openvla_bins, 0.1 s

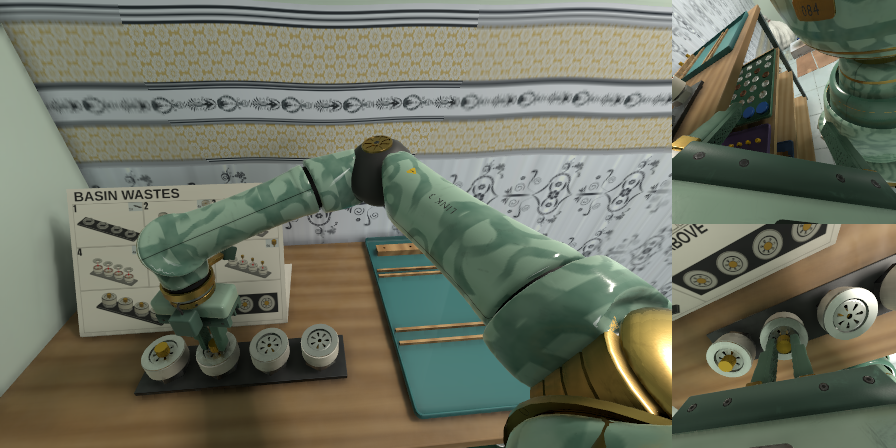R -210 201 472, 1 84 55, 100 4 -7, 19. L -142 434 292, 84 21 50, -6 95 -31, 110. Base. Head -43 33. Camera 505, 0 -84 -54

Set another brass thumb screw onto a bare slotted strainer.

128 128 128 128 128 128 25 128 128 128 128 128 128 255 128 128 128 128 128
